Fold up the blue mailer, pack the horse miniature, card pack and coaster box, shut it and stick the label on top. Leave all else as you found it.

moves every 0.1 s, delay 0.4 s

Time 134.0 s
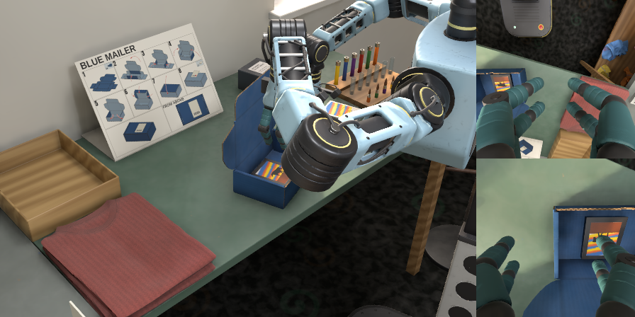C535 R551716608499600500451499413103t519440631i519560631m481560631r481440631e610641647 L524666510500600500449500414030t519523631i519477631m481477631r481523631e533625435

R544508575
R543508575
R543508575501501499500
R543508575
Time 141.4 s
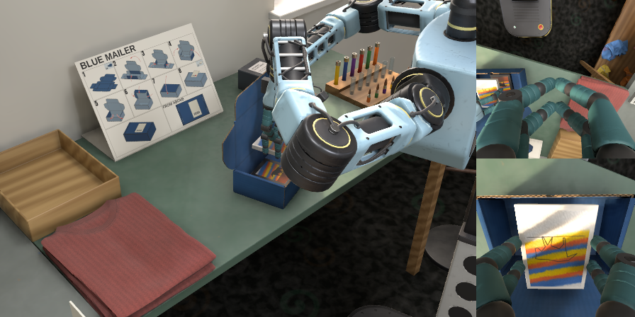C535 R530718582500600500451500413083t519451631i519550632m481550631r481451631e587644629 L524666509500600500449500414000t519506630i519493630m481493631r481506631e533625435

R501499501 Lm500503498
hold
hold
R498516503
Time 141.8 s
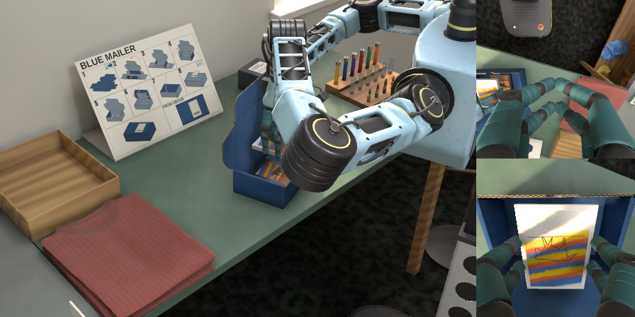C535 R530719582500600500451500413083t519451631i519550632m481550631r481451631e587644629 L524666509500600500449500414000t519506630i519493630m481494631r481506631e533625435

R496532504 Lr500497498
R496541504
R497540503 Lt500498499
R499537501
R500534501 Li500503499
R501527500
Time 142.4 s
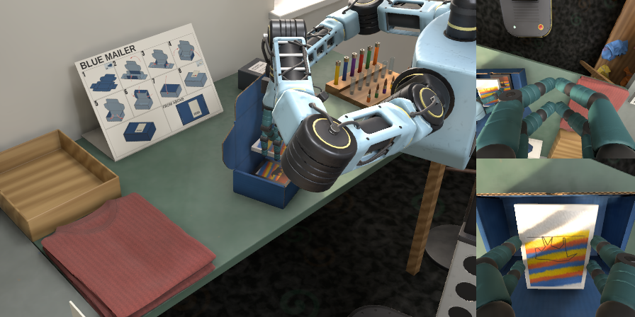C535 R529722583500600500451500413083t519451631i519550632m481550631r481451631e587646628 L524666509500600500449500414000t519506630i519493630m481493630r481506631e533625435

R501519501
R501513500
R501510500t500512500i500480500m500480500r500520500
R502507500t500504501i500493501m500493501r500507501
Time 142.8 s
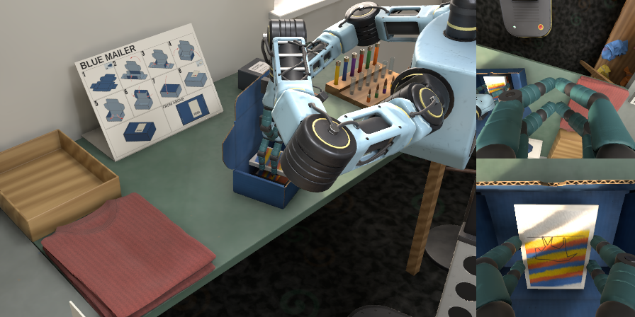C535 R528734583501600500451500413083t519451631i519550632m481550631r481451631e586653625 L524666509500600500449500414000t519506630i519493630m481493630r481506630e533625435

Rt500499500i500501500m500501500r500499500
Rt500497500i500503500m500503500r500497500
Rt500496500i500505500m500505500r500495500
Rt500489500i500510500m500510500r500490500
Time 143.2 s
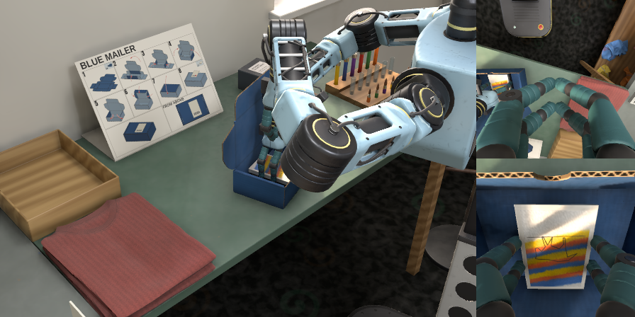C535 R528740583500600500451500413083t519451631i519550632m481550631r481451631e586656623 L524666509500600500449500414000t519506630i519493631m481493630r481506630e533625435

Rt500491500i500508500m500508500r500492500
Rt500495500i500504500m500504500r500496500
hold
Ri500499500
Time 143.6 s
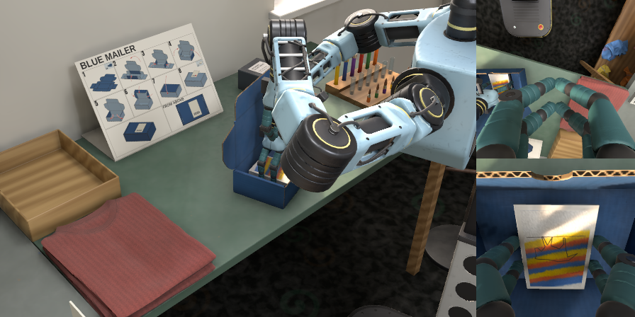C535 R528741583500600500451500413090t519448631i519554631m481553631r481447631e586656623 L524666509500600500449500414000t519506630i519493631m481493630r481506630e533625435

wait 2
R501475500e500485506
R502451501t500495500i500505500m500505500r500494500e502472513
R506434506e506464520
R514435513500501500500e515465527
R529450527e527472535
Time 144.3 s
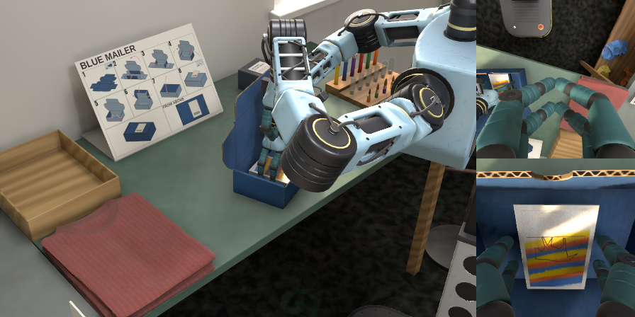C535 R528741583500600500451500413105t519439631i519560632m481560631r481440631e586656623 L524666509500600500449500414000t519506630i519493631m481493630r481506630e533625435

R542467541501502501500e540478542
R552480553501503501500
R558487559501503501500
R558490562501503501500
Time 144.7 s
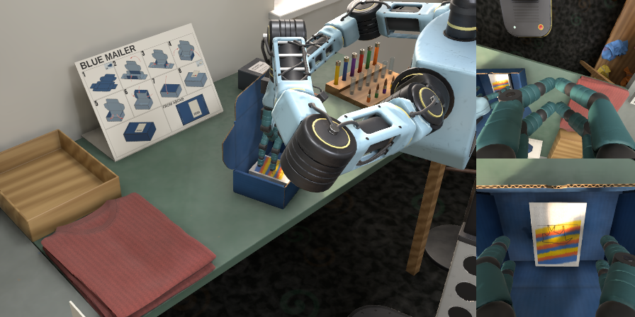C535 R529725585499600500451500413112t519434631i519565631m481565631r481434631e588648629 L524666509500600500449500414000t519506630i519493631m481493630r481506630e533625435

R553493564501503501500
R544495569502504501500e567492525
R533498575e558493517
R526499580502503500500
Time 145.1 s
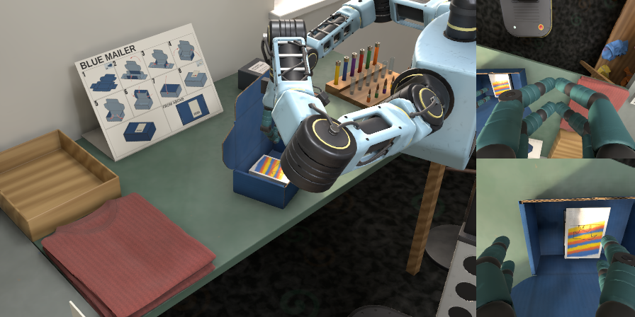C535 R542717598497600501449499414112t519434631i519565631m481565631r481434631e602642642 L524666509500600500449500414000t519506630i519493631m481493630r481506630e533625435

R520500583502503501500
R516502583502504501500
R511504583502504502500
R504507583502504502500
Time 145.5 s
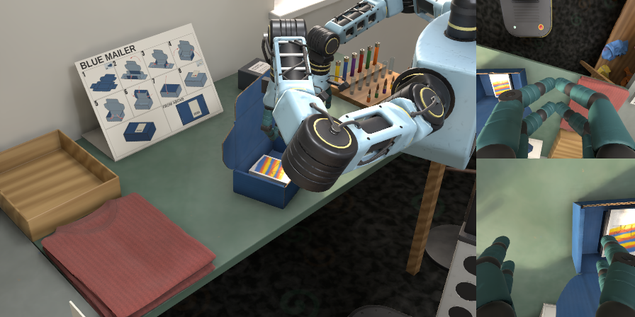C535 R555715618495600502446499416112t519434631i519565631m481565631r481434631e623639652 L524666510500600500449500414000t519506630i519493631m481493630r481506630e533625435

R497510583502503502500
R493512583503503502500e487504499
R491513583503503502500e478505498
R490513583503504502500
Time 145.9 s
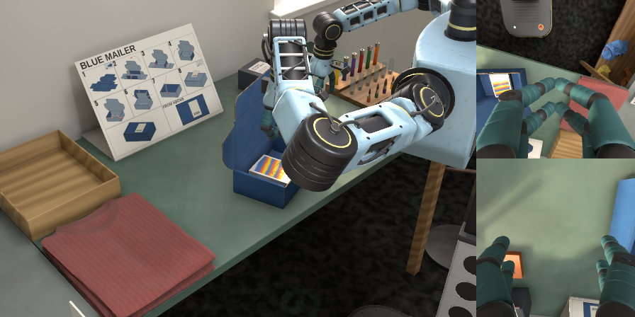C535 R560715643494600503443499418112t519434631i519565631m481565631r481434631e636639653 L524666510500600500449500414000t519506630i519493631m481493630r481506630e533625435

R490513578
R493509558503503502500
hold
hold
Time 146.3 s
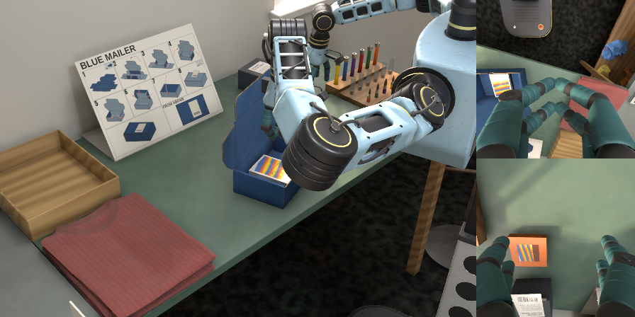C535 R558719669492600505441499419112t519434631i519565631m481565631r481434631e634640653 L524666510500600500449500414000t519506630i519493631m481493630r481506630e533624435

R501500504
hold
hold
R499513500
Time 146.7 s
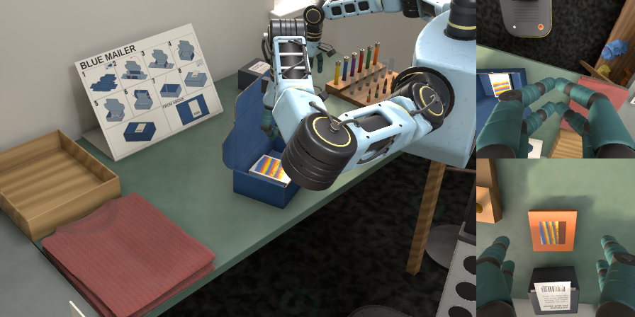C535 R555722689491599506438500421112t519434631i519565631m481565631r481434631e625644652 L524666510500600500449500414000t519506630i519493631m481493630r481506630e533624435

R498526500
R497538500
R497541500
R498538499
